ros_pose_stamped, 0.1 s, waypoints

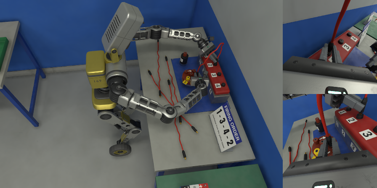R 584 -17 965, 16 89 -42, 98 -18 0, 14. L 732 68 997, 55 -72 -42, -80 -60 0, 14. Base. Camera 106 -910 2168, 6 54 -84, 99 -12 -1
right_pose: {position: {x: 0.5839, y: -0.0174, z: 0.9654}, orientation: {x: -0.645, y: -0.540, z: -0.416, w: 0.345}}
right_gripper: {position: 0.0145}
left_pose: {position: {x: 0.7324, y: 0.0684, z: 0.9970}, orientation: {x: 0.753, y: -0.376, z: 0.484, w: 0.238}}
left_gripper: {position: 0.0145}
base: {forward: 0.0000, left: 0.0000, turn_left: 0.000}

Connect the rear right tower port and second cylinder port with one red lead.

right_pose: {position: {x: 0.5842, y: -0.0178, z: 0.9571}, orientation: {x: -0.648, y: -0.541, z: -0.411, w: 0.343}}
right_gripper: {position: 0.0000}
left_pose: {position: {x: 0.7323, y: 0.0680, z: 0.9893}, orientation: {x: 0.755, y: -0.377, z: 0.480, w: 0.239}}
left_gripper: {position: 0.0003}
base: {forward: 0.0007, left: -0.0004, turn_left: 0.000}
